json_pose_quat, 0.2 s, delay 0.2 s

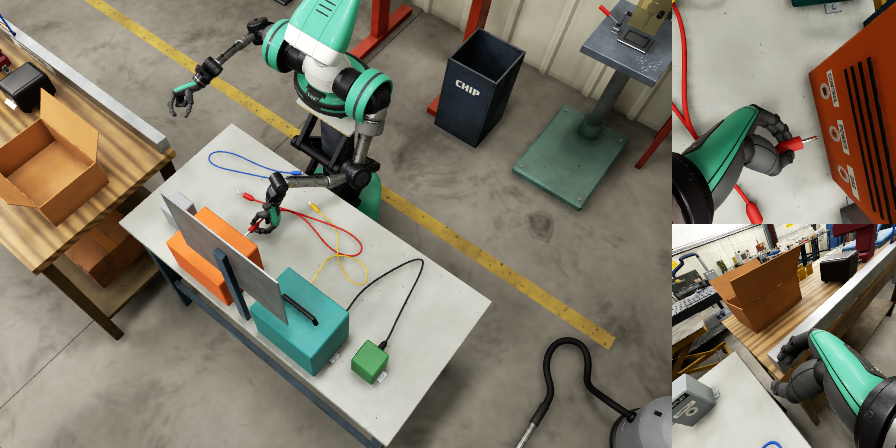R 444 -405 194, 71 41 -57, 50 -87 0, 32, tips 15 23 125, 24 70 125, 6 71 125, -10 40 66, -21 39 60. L 580 106 64, 54 -59 -60, 1 -71 70, 15, tips 15 -34 123, 24 -63 125, 8 -64 125, -11 -43 56, -22 -42 51. Base. Camera 1181 1014 1936, -37 -32 -87, -64 77 -1
{"right": {"position": [0.444, -0.405, 0.194], "rotation": [0.118, -0.857, -0.229, -0.446], "gripper": 0.032, "thumb": [0.015, 0.023, 0.125], "index": [0.024, 0.070, 0.125], "middle": [0.006, 0.071, 0.125], "ring": [-0.010, 0.040, 0.066], "little": [-0.021, 0.039, 0.060]}, "left": {"position": [0.580, 0.106, 0.064], "rotation": [0.363, 0.889, 0.112, 0.256], "gripper": 0.015, "thumb": [0.015, -0.034, 0.123], "index": [0.024, -0.063, 0.125], "middle": [0.008, -0.064, 0.125], "ring": [-0.011, -0.043, 0.056], "little": [-0.022, -0.042, 0.051]}, "base": [0.000, 0.000, 0.000]}

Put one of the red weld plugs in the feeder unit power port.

{"right": {"position": [0.443, -0.405, 0.194], "index": [0.023, 0.070, 0.125], "middle": [0.006, 0.071, 0.126], "little": [-0.021, 0.039, 0.059]}, "left": {"position": [0.583, 0.105, 0.063], "rotation": [0.363, 0.888, 0.114, 0.258], "gripper": 0.000, "thumb": [0.018, -0.059, 0.113], "index": [0.022, -0.050, 0.120], "middle": [0.005, -0.049, 0.118], "ring": [-0.011, -0.044, 0.055], "little": [-0.022, -0.042, 0.050]}}
